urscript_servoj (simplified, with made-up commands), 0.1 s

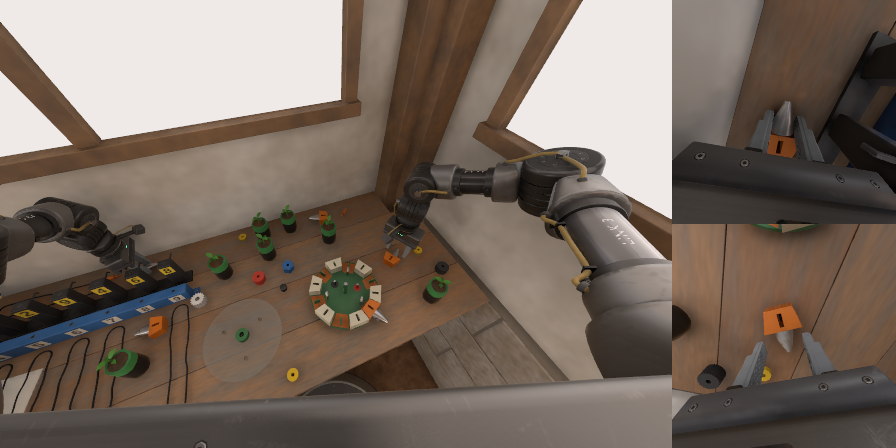R joints 84 27 -111 86 -65 -4 10, 541 -231 880, 0 0 -100, 65 76 1, 50. L joints 79 51 -125 45 -47 30 34, 529 616 850, 6 -12 -99, -89 -46 0, 29. Torso joints 828. Base. Head -3 50. Camera 127 -3 1520, 64 -3 -77, -5 -100 0
right: servoj([1.4601, 0.4691, -1.9403, 1.5074, -1.1403, -0.0734, 0.1783])
right: rq_move(138)
left: servoj([1.3767, 0.8932, -2.1758, 0.7820, -0.8215, 0.5273, 0.5887])
left: rq_move(188)
set_torso([0.828])
set_base([0.000, 0.000, 0.0000])
set_head([-0.0468, 0.8735])

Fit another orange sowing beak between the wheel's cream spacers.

left: servoj([1.3875, 0.8989, -2.1758, 0.7928, -0.8296, 0.5226, 0.5874])
left: rq_move(193)
set_base([0.000, 0.000, -0.0004])
set_head([-0.0456, 0.8732])
